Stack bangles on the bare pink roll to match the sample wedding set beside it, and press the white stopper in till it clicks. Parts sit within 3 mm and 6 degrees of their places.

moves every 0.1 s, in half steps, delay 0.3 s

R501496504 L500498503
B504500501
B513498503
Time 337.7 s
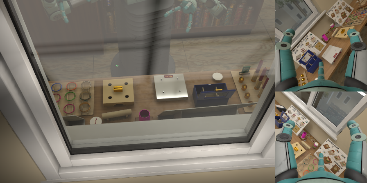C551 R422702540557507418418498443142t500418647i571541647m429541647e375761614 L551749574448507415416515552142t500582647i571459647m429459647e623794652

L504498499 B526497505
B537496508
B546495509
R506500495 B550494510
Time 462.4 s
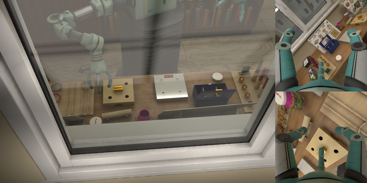C551 R442797500503589454494546589084t500450647i544525646m457526646e385746575 L620736577453507412413515548142t500582647i571459647m429459647e650775684

R433534557502504499500e481476579
R459534535
R480530517
R495516507
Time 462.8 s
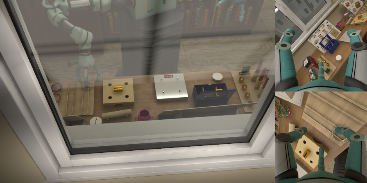C551 R427801512501589454498546589084t500450646i544525646m457526646e380739591 L620736577453507412413515548142t500582647i571459647m429459647e650775684

R500506503
hold
hold
hold
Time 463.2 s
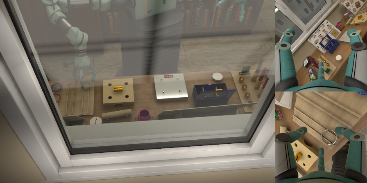C551 R421807516501589454499546589084t500450646i544525646m457526646e378738597 L620736577453507412413515548142t500582647i571459647m429459647e650775683

hold
hold
R500496500
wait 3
R500508497
R502518493
R502522493
R502518496
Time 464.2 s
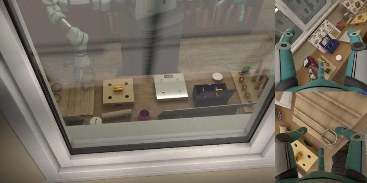C551 R421807516501589455499545589084t500450647i544525646m457526646e378738596 L620736577453507412413515548142t500582647i571459647m429459647e650775684

R500514500
R500514503
R500518503
R498520501
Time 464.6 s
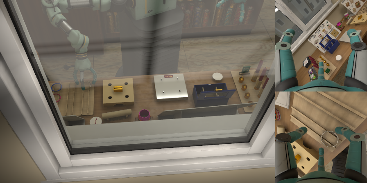C551 R422811515501589455499545589084t500450647i544525646m457526646e379739594 L620736577453507412413515548142t500582647i571459647m429459647e650775684

R498514501
hold
Ri500501501m499500501
Ri500501501
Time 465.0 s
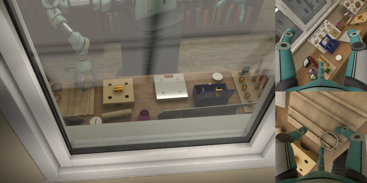C551 R422815515501589455499545589084t500450647i544525646m457526646e379740593 L620736577453507412413515548142t500582647i571459647m429459647e650775684

hold
Rt500504500i496499501m504498501
Rt500510500i495498500
Rt500505500m505498500
Rt500505500i495498500m505498500
Rt500503500i495498500m505498500
